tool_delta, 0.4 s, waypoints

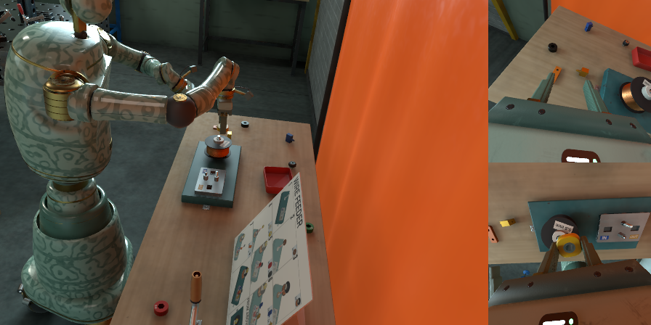R -8 724 1345, 2 100 -1, 12 -2 -99, 42. L -83 758 1582, 78 61 10, 14 -1 -99, 56. Base. Camera 886, 5 54 84, 100 -9 0

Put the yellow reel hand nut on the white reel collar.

R492474516500501493490 L500500500 B500500500
